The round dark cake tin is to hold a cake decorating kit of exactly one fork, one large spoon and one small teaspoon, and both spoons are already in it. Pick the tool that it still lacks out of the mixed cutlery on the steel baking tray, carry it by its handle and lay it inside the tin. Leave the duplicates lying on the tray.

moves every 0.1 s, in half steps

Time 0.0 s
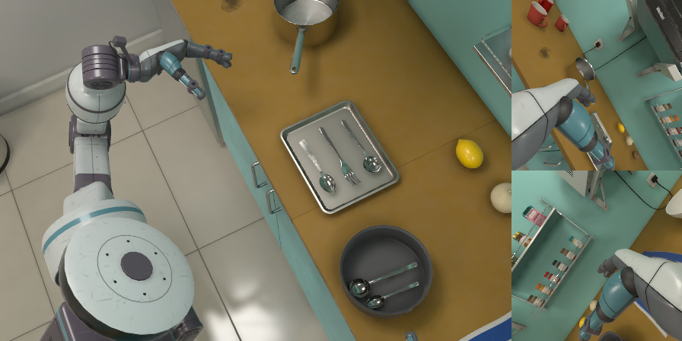C565 R566813293520511597597509479119t521486652i530630654m506630655e501908201 L451813450588521456465465413119t521513652i530370654m506370654e351900460

hold
Li499500500m500502500
Li497500500m500524498
Li494500500m500554482
Li493500499m502567454
Lm503549448
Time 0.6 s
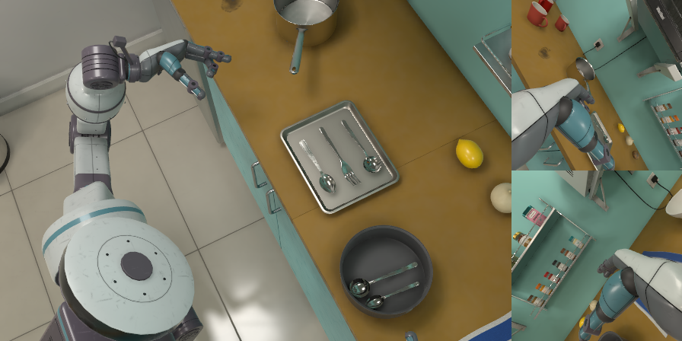C565 R566813293520511597597509479119t521486652i530630654m506630655e501908201 L451813450588521456465465413090t521514652i523373654m507434624e351900460

Lm502522462
hold
Lm500502492
Li499501500m500500494
L511504496502502501500t500497501i499504500
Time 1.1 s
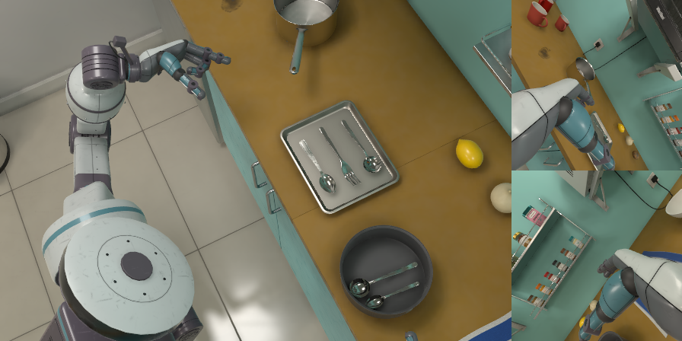C565 R566813293520511597597509479119t521486652i530630654m506630655e501908201 L451813450588521456465465413083t521514652i522375654m508446595e351900460

L527512491506506502500t500493501i500507500
L551524486512514504500t500490501i500507499
L570534481518520506500t500489501i500507499
L583538478522522507500t500490500i500507499
L584538476522524507500t500489500i500508500
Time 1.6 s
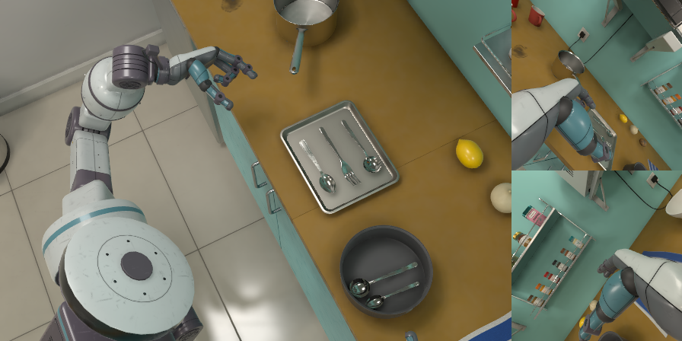C565 R566813293520511597597509479119t521486652i530630654m506630655e501908201 L466821446580531448455474415064t522501653i521388655m508445593e351896462

L581536477524526508500t500489500i500510496
L578536477524526508500t500491499i501511491
L577534479524524506500t500490493i502510485
L576536477524524506500t502489486i503509484
L570538478522524507500t502490483i502509489
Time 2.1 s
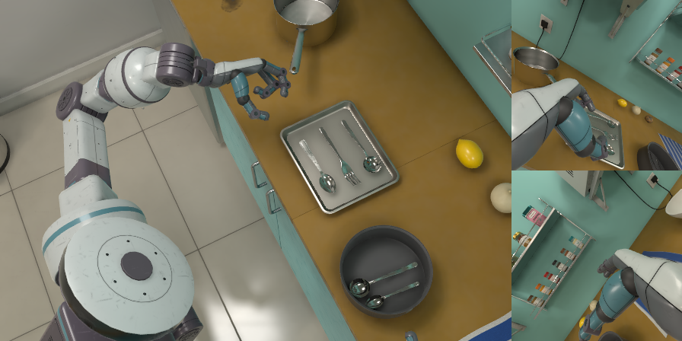C565 R566813293520511597597509479119t521486652i530630654m506630655e501908201 L489832439560552439434488425034t523481644i524407637m508445593e352879470

L566538480522522507500t502494487i502509496
L560538481521520506500t500494492i501510499e518424526
L554536486519518505500t500492497i501511500e542474517
L550534488516518505500t500490499i500505500e567520508
L553540483516520505500t500492499i500504500e580538504
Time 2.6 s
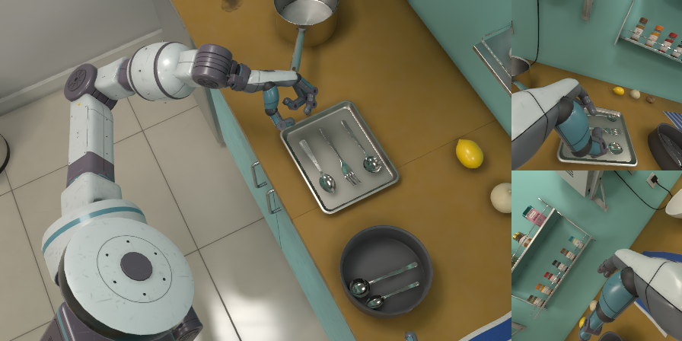C565 R566812293520511597597509479119t521486652i530630654m506630655e502908201 L504843435544566439422495438016t524469634i526420635m508445593e362868476

L560552481521522506500t500493500i500502500
L566564477522524507500t500497500i500501500
L566570477525524507500t501500499i501505498m500500499
L559578480521520506500t500502500i500501500m501500500
L548580484515512504500t500499500m500500501
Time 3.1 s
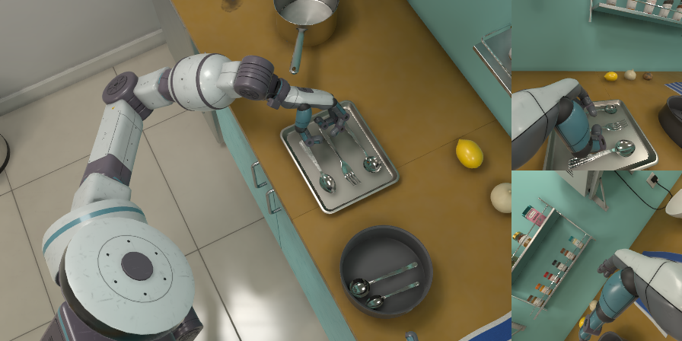C565 R566813293520511597597509479119t521486652i530630654m506630655e502908201 L520863430526580446411499455011t524466633i526424635m509446592e385879475

L534572488507506500500t500499500i500500501m500500501
L522556491503502500500t500493498i501506498m500500497
L511536496t500498500i500499500m501500500
L506520499t500498500m500500501
L503510500t500500501
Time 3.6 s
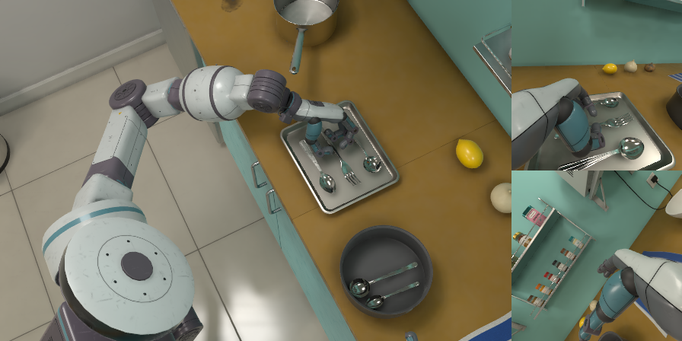C565 R566813293520511597597509479119t521486652i530630654m506630655e502908201 L524874429525581447410500457007t524462633i527424635m509446592e388885473

hold
hold
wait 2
L500504503
L500508503
L500510503
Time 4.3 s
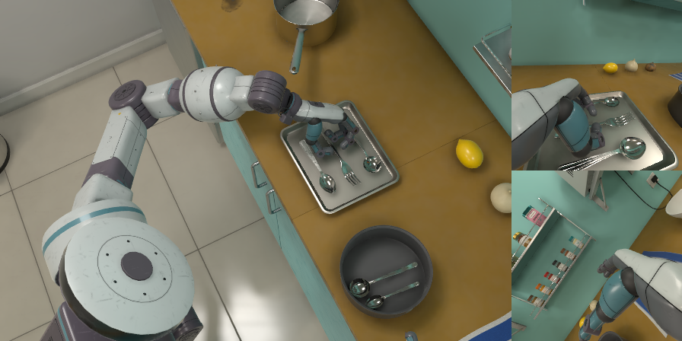C565 R566813293520511597597509479119t521486652i530630654m506630655e502908201 L524875429525581447410500457007t524461633i526422635m508446593e387885473

L502510504
L502510504
L502510501
L502510501
L500510503
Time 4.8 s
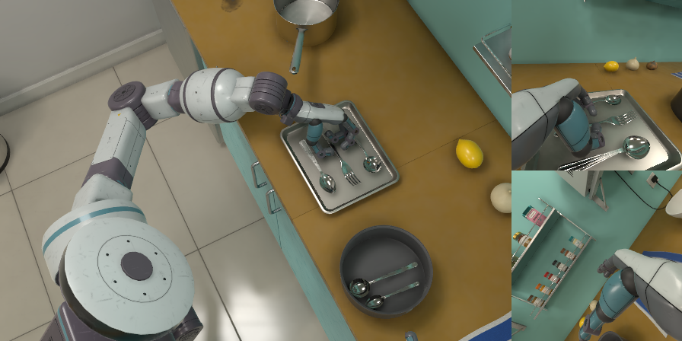C565 R566813293520511597597509479119t521486652i530630654m506630655e502908201 L525878430525581447410500457007t524461633i526422635m508446593e387886472

L499510502
L500510500
L500510500
L500510500
L500510500
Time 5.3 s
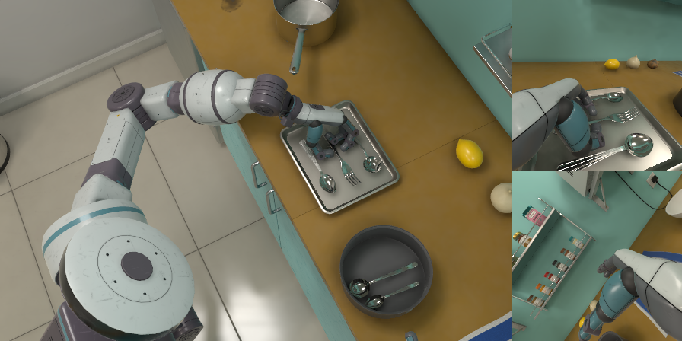C565 R566813293520511597597509479119t521486652i530630654m506630655e502908201 L525881430525581447410500457007t524461633i526422635m508446593e385887472

L500510500
L500510500
L500498500
hold
L503500500t499501501
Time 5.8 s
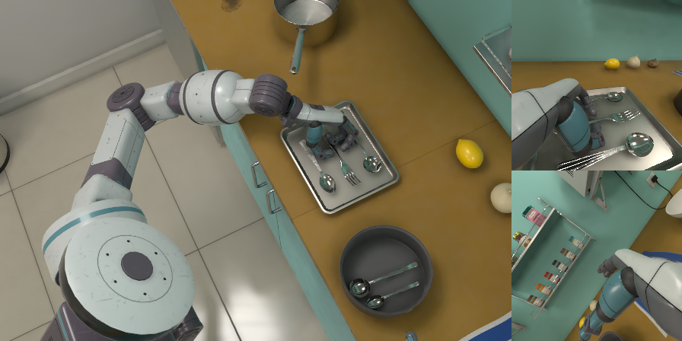C565 R566813293520511597597509479119t521486652i530630654m506630655e501908201 L525881430525581447410500457007t525461633i526422635m508446593e385887472

hold
hold
hold
Lt499496500i500503500
Lt500495500i501505500
hold
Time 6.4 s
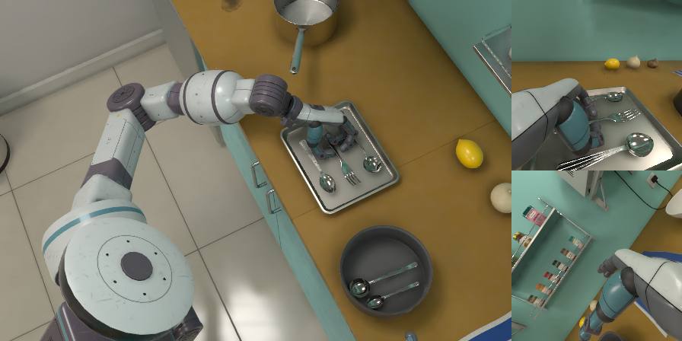C565 R566812293520511597597509479119t521486652i530630654m506630655e502908201 L525881430525581447410500457002t524458633i527425635m508446593e385887472

Lt500497500i501505500
Lt499497500i500505500
Li500505500
Lt499497500i500505500
Lt500499499i500502499
Lt501494496i501506496m500500497
Lt501489494i502510494m500501496
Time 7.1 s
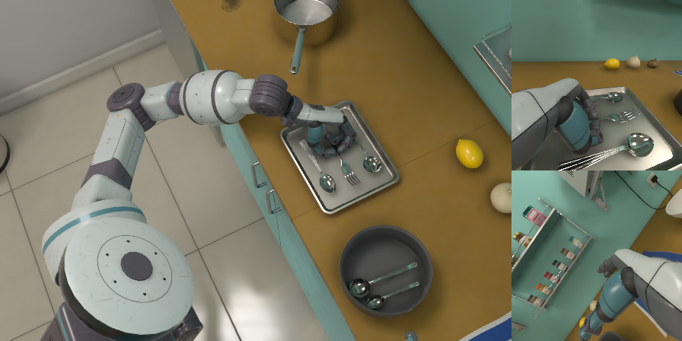C565 R566813293520511597597509479119t521486652i530630654m506630655e502908201 L525881430525581447410500457000t524455633i527432635m508446593e385887472

Lt501491496i501508496
Lt501494498i501505498m500500496
Lt501493497i502506497m500500496
Lt501492496i502508495m500500496
Lt501491495i502509494m500500496
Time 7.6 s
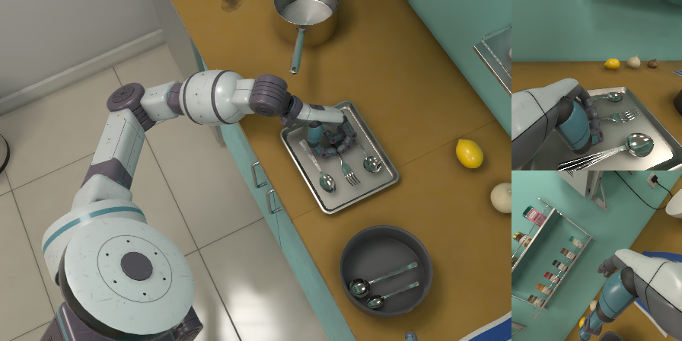C565 R566812293520511597597509479119t521486652i530630654m506630655e502908201 L525881430525581447410500457000t525453632i528432635m509446587e385887472

L500492500i501509495m500500496
L500474500i501510494m500500496
L501448498i501509495m500500496
L501422498t501495498i501505497
L503406490500498500500t501497499i501502499m500499498
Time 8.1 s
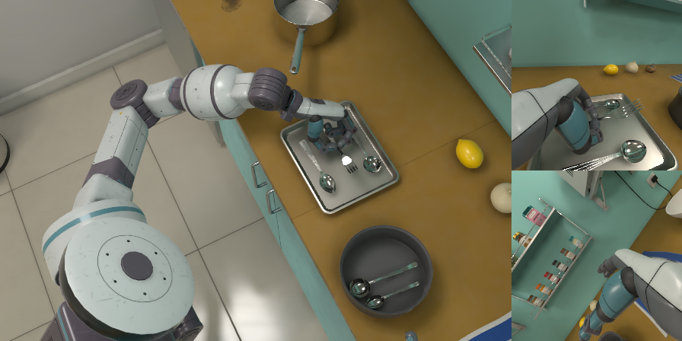C565 R566813293520511597597509479119t521486652i530630654m506630655e502908201 L525873430525581447410500457000t524453632i528433634m509446581e390884473

L507402475t501496498i500502499m500498498
L513414454500498500500t501497498
L518430433499494502500t501495497i500503498
L522452416499492502500t501494497i501504498
L522472406500492500500t501493496i501506497
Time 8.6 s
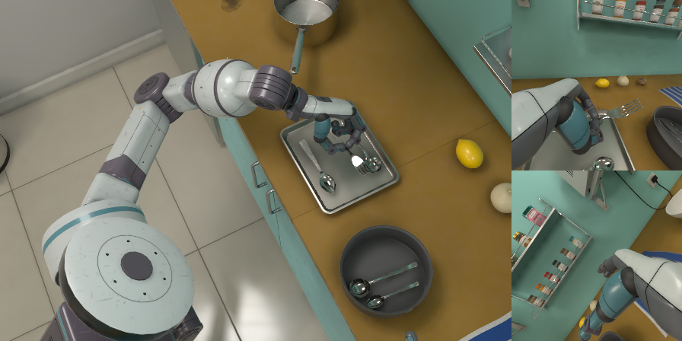C565 R566813293520511597597509479119t521486652i530630654m506630655e502908201 L529850416527581448412499452000t525453632i528433634m509444578e409878473

L523488401501494498500t501491495i501507496
L524496400498492499500t501490494i501508496e579498473
L524498400498492499500t502489494
L523498399500492500500t502487493i502510495
L524500400500492500500
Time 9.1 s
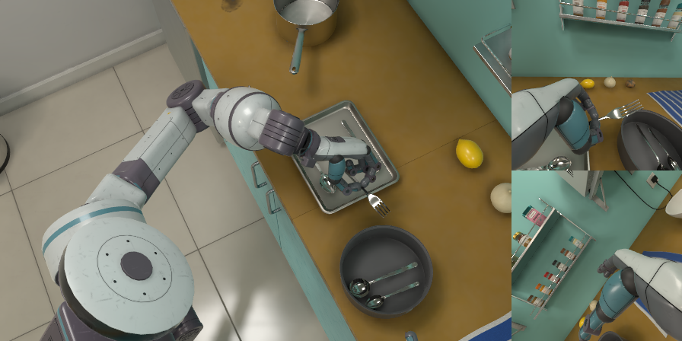C565 R566812293520511597597509479119t521486652i530630654m506630655e501908201 L536848389532581450416499446000t524453633i528434634m509444578e433878465

L525500398498492499500
L524500400498492499500
L502500504500500500500
R505504504
L504504501t502487493i502511494
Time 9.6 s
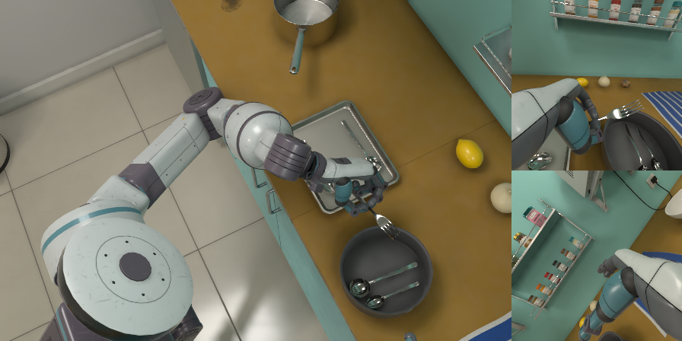C565 R566812293520510597597509479119t521486652i530630654m506630655e501908201 L539849380533581451418499443000t524453633i528434634m509444578e442878460

R503502502
hold
Lt502488494i502510495
Lt501492496i501507497m500500499e493482512
Lt501495497i501504498e481456528
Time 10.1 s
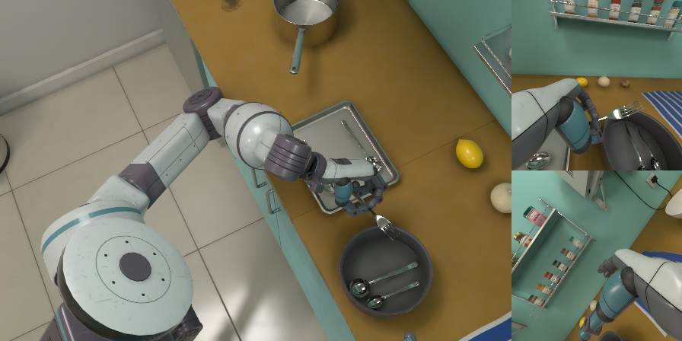C565 R566812293520510597597509479119t521486652i530630654m506630655e501908201 L539849379533581451418499443000t524453633i528434634m509444578e441877460

L503502502t501494497i501505498
Lm500500501
hold
Lt501493496
hold
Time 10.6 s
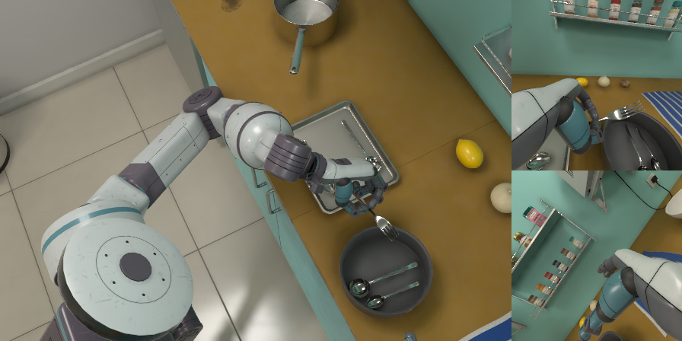C565 R566812293520510597597509479119t521486652i530630654m506630655e501908201 L539849379533581451418499443000t524454634i528434635m509444578e441877460

Lt501494497i501504498
L494504511
L483504522
L479500527t501493496i501505497
L479498521
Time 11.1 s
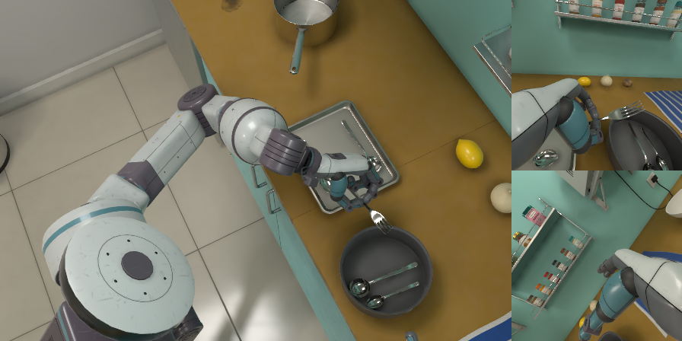C565 R566813293520511597597509479119t521486652i530630654m506630655e501908201 L536850383533581451418499443000t524453634i529434635m509444578e437878462

L483498515
L493500510
L499500504
hold
hold
hold
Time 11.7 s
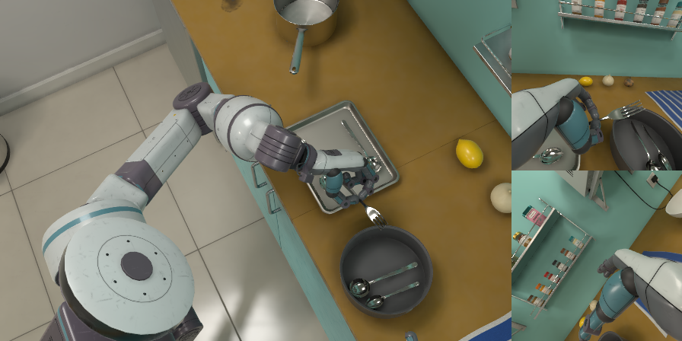C565 R566813293520511597597509479119t521486652i530630654m506630655e501908201 L534849385533581451418499443000t525453634i529434635m509444578e434878464

L500500500
Le489476514
Le478452529
L497500500t501492496i500506497e472440534
Lt501491496i500507497e471440531
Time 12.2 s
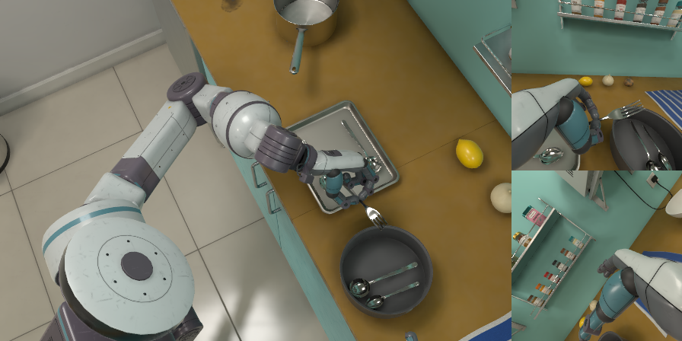C565 R566813293520511597597509479119t521486652i530630654m506630655e501908201 L534850385533581451418499443000t525453634i529434635m509444578e430870469

Lt501489495i501508496e472440526
Lt502488494i502510495e473440525
L499500502t502487493i502511494e472440524
L499500502499502502500t503486492i502512493e475440519
Le478442516
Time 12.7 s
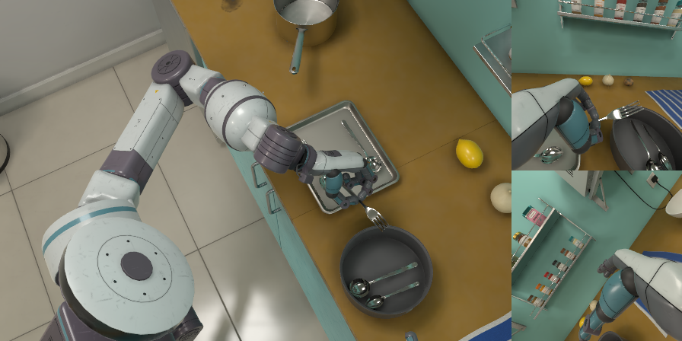C565 R566813293520511597597509479119t521486652i530630654m506630655e501908201 L534850385533581451418499443000t524453634i528434635m509444578e424853475

Le479444514
L500500500e487460507
Le492480504
Lt502488493i502509494
Lt502490494i502508495
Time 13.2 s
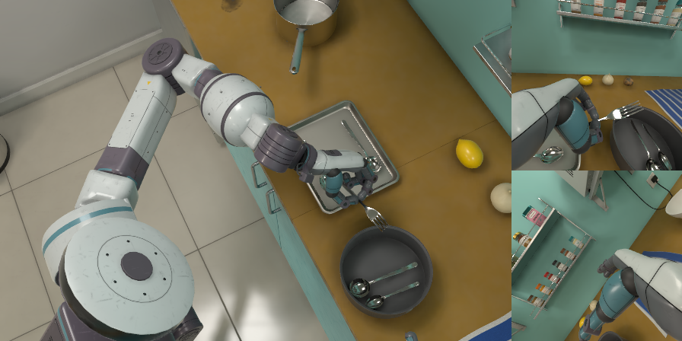C565 R566813293520511597597509479119t521486652i530630654m506630655e501908201 L534849385533581451418499443000t524453634i528434635m509444578e420845477

Lt502493496i501505497
hold
L502500494
L506498479500498500500
L513496460
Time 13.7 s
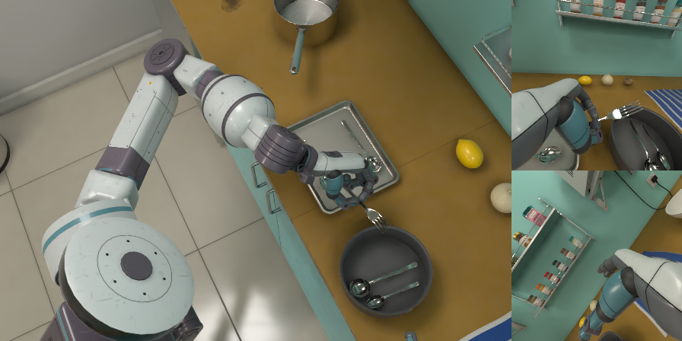C565 R566813293520511597597509479119t521486652i530630654m506630655e501908201 L534849384533581451418499443000t524453634i528434635m509444578e423845476

L522496436501496498500
L528498418501494498500e588488462
L532500409501494498500t502492495i501506496
L531504410500494497500t502490495i501508496
L526512417e584502446
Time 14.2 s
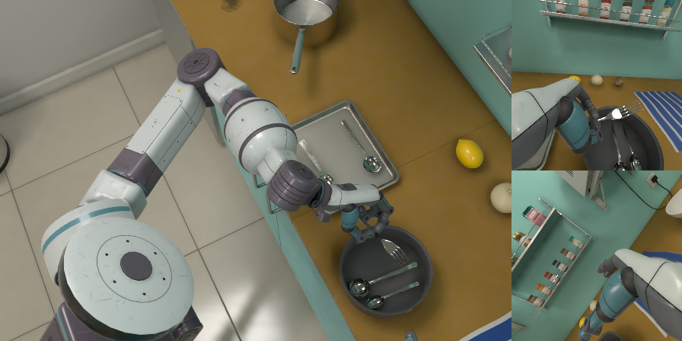C565 R566813293520511597597509479119t521486652i530630654m506630655e501908201 L543849362536580453421500439000t524453634i528434635m509444578e446843465

L522512429500496500500t502492495i501506497e570496455
L516508449t502493496i501505497e550496465
L510504467501498498500e530500478
L504504485e514502488
R499500502 L502504494e506502495
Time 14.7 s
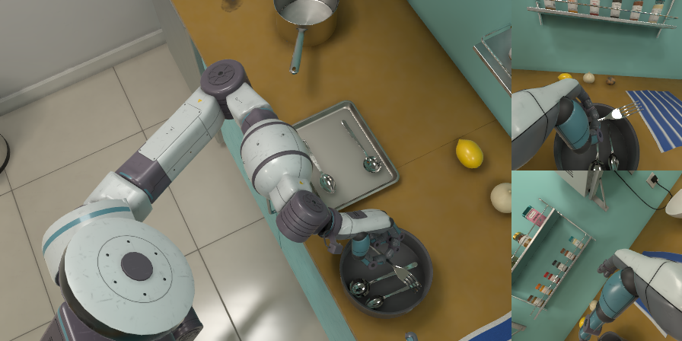C565 R566813293520511597597509479119t521486652i530630654m506630655e501908201 L547851350537580454422500437000t524453634i528434635m509444578e458843457

Le501500498
L501500498
hold
L498500499
hold
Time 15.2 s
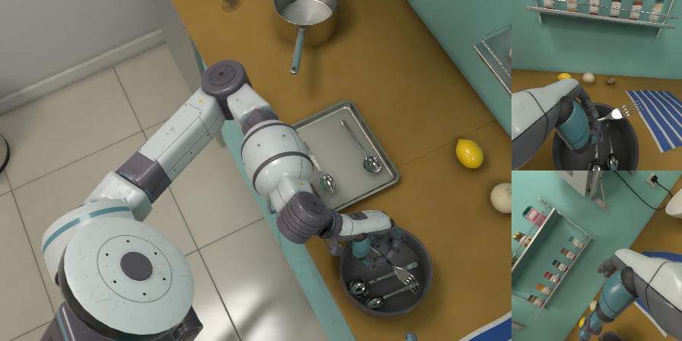C565 R566813293520511597597509479119t521486652i530630654m506630655e501908201 L547852350537580454422500437000t524453634i528435635m509444578e458843457

L500500500
L499514502498494499500
L497532500500488500500
L498556499503490502500e508522493
L500576500505496504500e501528496
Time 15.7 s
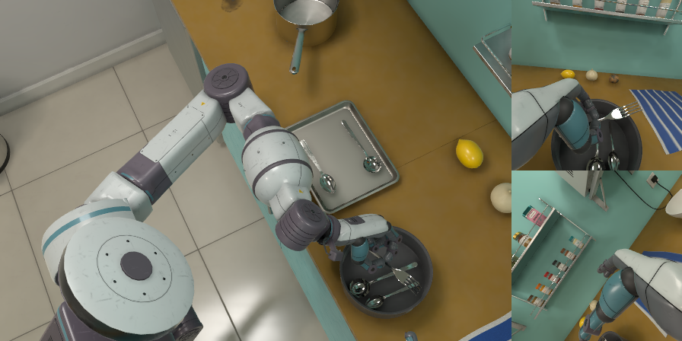C565 R566813293520511597597509479119t521486652i530630654m506630655e501908201 L547856350540580456425500433000t524453634i528435635m509444578e459846456

L499574502506498505500e498532499
L499556502505500504500e500524497
L498540499505500504500e502514497
L498530499506500505500e504506498
L500518500505500504500
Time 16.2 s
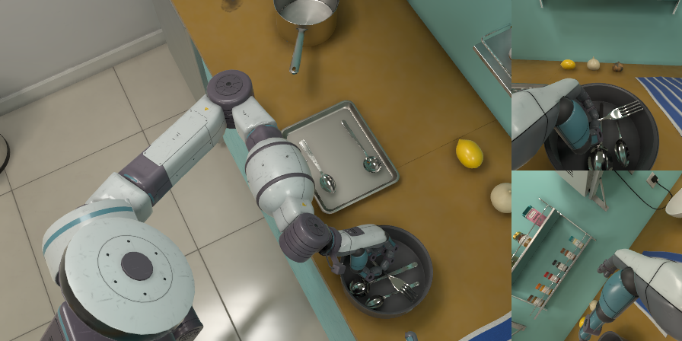C565 R566813293520511597597509479119t521486652i530630654m506630655e502908201 L547873350536585461426501433000t524453634i528435635m509444578e460852455

L500514500505500504500
L500510500
L500506500502500501500
hold
hold
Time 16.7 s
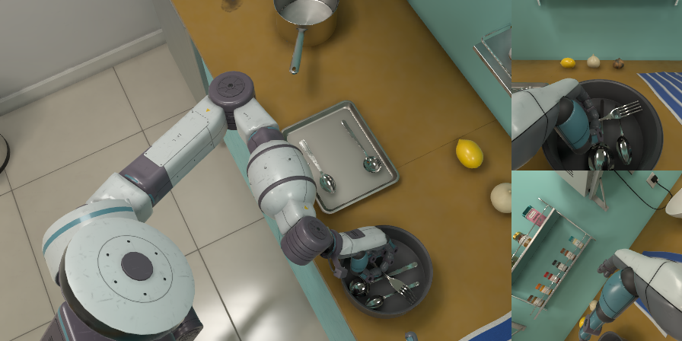C565 R566813293520511597597509479119t521486652i530630654m506630655e501908201 L547876350535586463426501433000t524453634i528435635m509444578e460852454

hold
L500502500t501496498i501502499
Lt500499500i500501500
Lt500501500i500499500
hold
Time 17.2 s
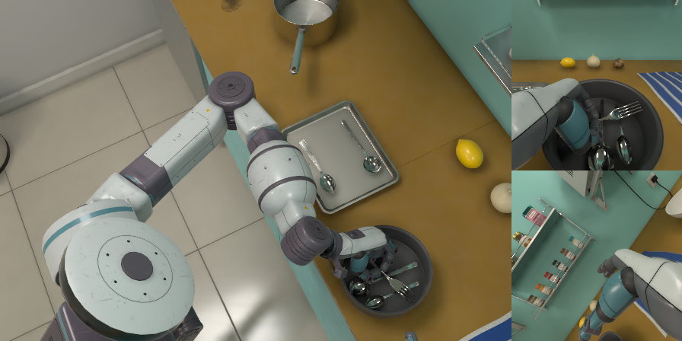C565 R566813293520511597597509479119t521486652i530630654m506630655e501908201 L547876350535586463426501433000t524454635i528434635m509444578e460852454

Lt500502500i500498500
L500496500
L500484500t500505500i499495500
L500470500t500507499i499491500m500501506
L500450500t500509500i498488500m500502509e507466498
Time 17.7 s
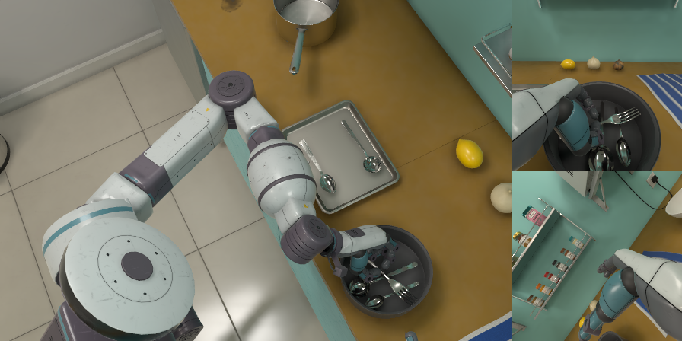C565 R566813293520511597597509479119t521486652i530630654m506630655e501908201 L547873350535586463426501433002t524459634i527428635m509444580e461851454

L500432500t500499499i500499500m500501510e509454495
L499414502t500499499i500499500m500500507e509446495
L495406504t500502499i500498500m500500505e508442493
L480402510500500497500t500507499i499492500m500500504e495448506
L462408516498500493500t500510500i498490500e479454517
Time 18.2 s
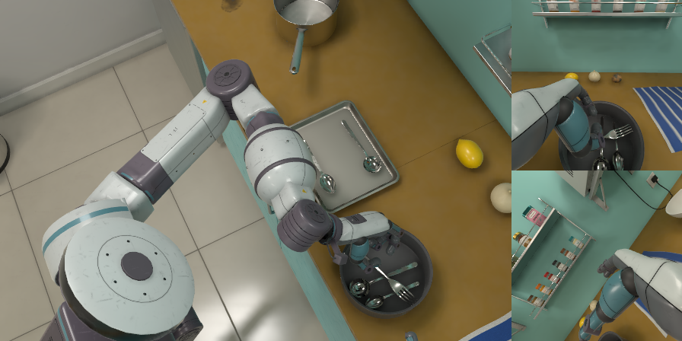C565 R566813293520510597597509479119t521486652i530630654m506630655e501908201 L545850351536586463426501433010t524463633i526421635m509446592e462837454

L439424524495500491500t500511500i498489500
L421440530495500491500t499511503i498489502
L412464536495500491500t498512509i497489507
L409478536495500491500t496511515i497489513e428500551
L413488534495500494500t498510515i497489516e428502548
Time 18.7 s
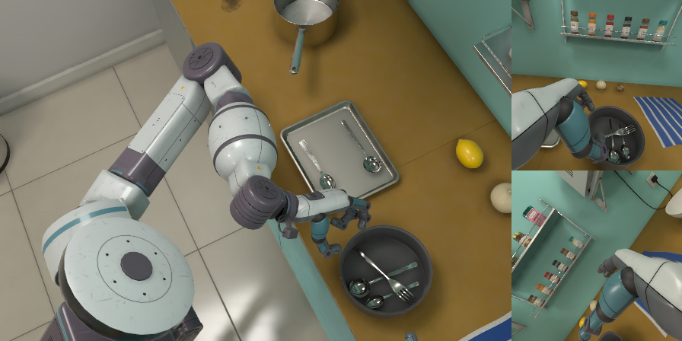C565 R566813293520510597597509479119t521486652i530630654m506630655e501908201 L524835358544580459427506432037t522481642i523403643m509446593e447833465

L425490528496502495500t502510511i499495511e434502540
L450494519497502498500t502510506i500493506e452502526
L470498512497500500500t501510502i500490502e469500517
L488500506t499511501i500487501
Lt500512500i500488500
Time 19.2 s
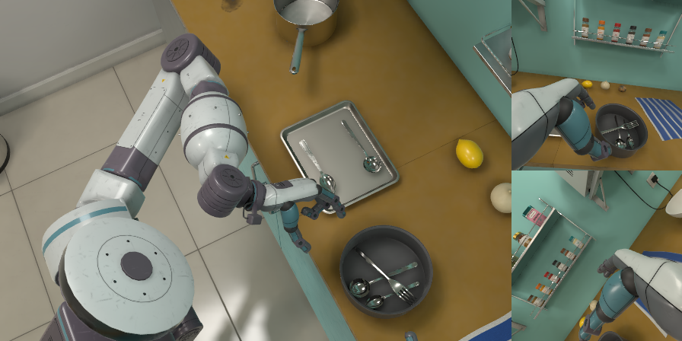C565 R566813293520511597597509479119t521486652i530630654m506630655e501908201 L511833363547577457427506432060t522497653i521386655m509446593e436833471

Lt499512500i500489500
Lt499512499i500490499
Lt499509498i500492498
hold
hold
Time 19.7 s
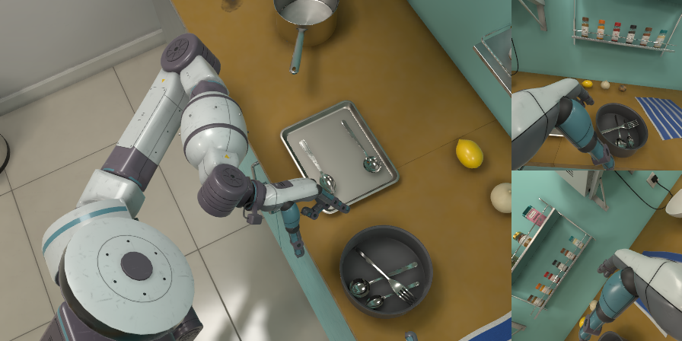C565 R566813293520511597597509479119t521486652i530630654m506630655e501908201 L511833363546577457427506432083t521513652i521374654m509446593e436833471

hold
hold
hold
hold
hold
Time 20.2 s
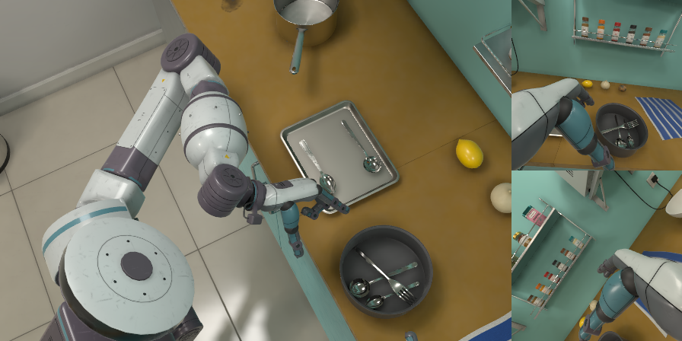C565 R566813293520511597597509479119t521486652i530630654m506630655e501908201 L511833363546577457427506432084t521514652i521375654m509446593e436833471

hold
hold
hold
hold
hold
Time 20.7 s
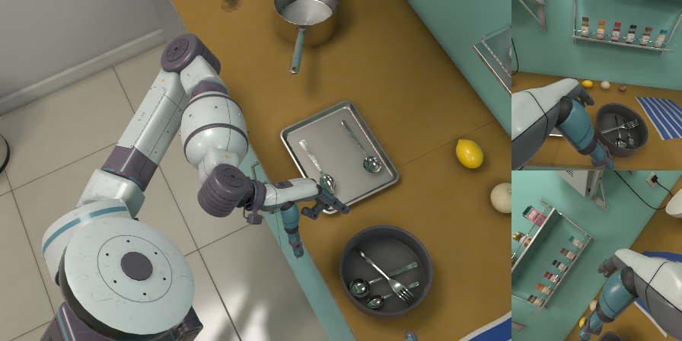C565 R566813293520511597597509479119t521486652i530630654m506630655e501908201 L511833363546577457427506432084t521514652i521375654m509446593e436833471

done
